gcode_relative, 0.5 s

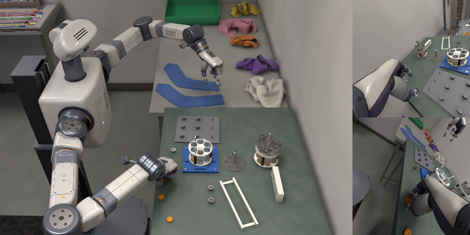R 367 -207 16, 2 3 -100, 34 94 3, 8, tips 15 29 125, 16 60 126, 6 44 72, -10 41 63, -21 39 57. L 559 187 182, 0 -31 -95, -82 54 -17, 23, tips 15 -21 124, 15 -74 126, 7 -43 74, -10 -40 66, -22 -39 60. Camera 495 -1081 1069, -6 76 -65, 100 4 -4

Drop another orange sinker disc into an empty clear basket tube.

T1 G91 G1 X2.4 Y1.6 Z20.9 A0.0 B0.0 C0.0 S0.0
T1 M100 (middle) 0.0 0.2 -1.7
T1 M100 (ring) 0.0 0.5 -1.8
T1 M100 (little) -0.6 1.0 -1.3
T2 G91 G1 X0.0 Y0.0 Z0.0 A0.0 B0.0 C0.0 S22.9
